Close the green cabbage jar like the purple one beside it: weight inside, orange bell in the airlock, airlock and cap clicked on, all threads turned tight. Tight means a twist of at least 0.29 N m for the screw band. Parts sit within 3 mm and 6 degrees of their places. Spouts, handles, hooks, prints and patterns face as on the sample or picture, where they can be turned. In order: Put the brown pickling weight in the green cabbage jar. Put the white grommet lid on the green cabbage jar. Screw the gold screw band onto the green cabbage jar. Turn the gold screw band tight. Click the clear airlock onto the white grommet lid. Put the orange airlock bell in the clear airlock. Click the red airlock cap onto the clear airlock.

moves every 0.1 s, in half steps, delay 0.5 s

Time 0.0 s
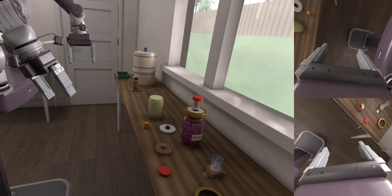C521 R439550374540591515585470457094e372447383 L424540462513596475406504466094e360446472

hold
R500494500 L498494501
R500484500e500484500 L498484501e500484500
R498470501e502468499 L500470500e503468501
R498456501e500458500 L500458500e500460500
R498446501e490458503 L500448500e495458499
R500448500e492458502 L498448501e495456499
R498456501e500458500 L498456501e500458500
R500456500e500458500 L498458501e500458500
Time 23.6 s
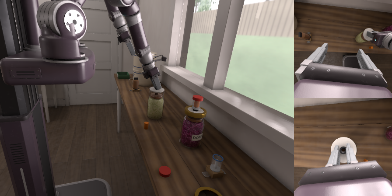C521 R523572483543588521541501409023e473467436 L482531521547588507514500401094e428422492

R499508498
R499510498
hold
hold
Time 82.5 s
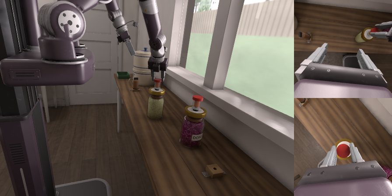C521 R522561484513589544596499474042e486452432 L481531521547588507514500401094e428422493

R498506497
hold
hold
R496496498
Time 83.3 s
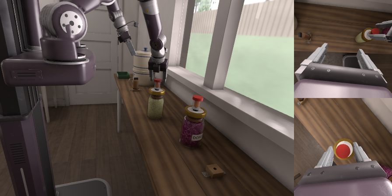C521 R522562484512590542596500474062e486452432 L482531522546588507514500401094e428422492

R472444468
R456450449
R452460442
R457470447
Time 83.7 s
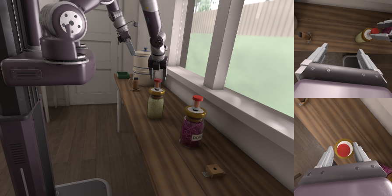C521 R522558484512590542596500474062e485450431 L482531522546588507514500401094e428422492

R467480459
R479488473
R489496486
hold
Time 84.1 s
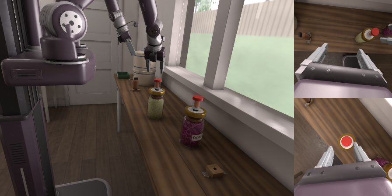C521 R515546477512590542596499473062e479440425 L482531522546588506514500401094e428422493

R496500498
hold
hold
hold
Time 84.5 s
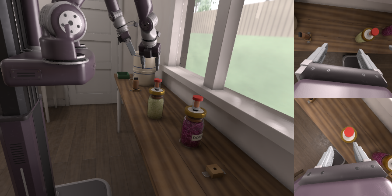C521 R509542470512590542596500473062e473433418 L482531521546588507514500401094e428422493

hold
hold
hold
hold
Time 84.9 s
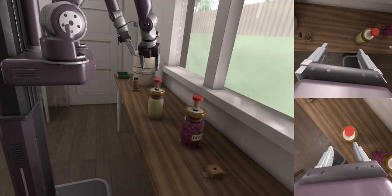C521 R509542469512590542596500474062e473433418 L482531522546588507514500401094e428422493

hold
hold
hold
hold
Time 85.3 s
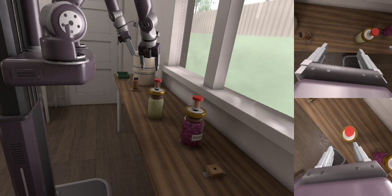C521 R509542469512590542596500474062e473433418 L482531522546588507514500401094e428422493

hold
hold
hold
hold
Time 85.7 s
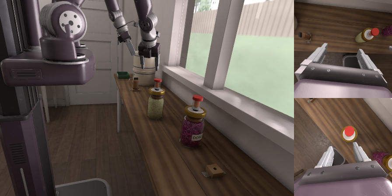C521 R509542469512590542596500474062e473433418 L482531522546588507514500401094e428422493

done
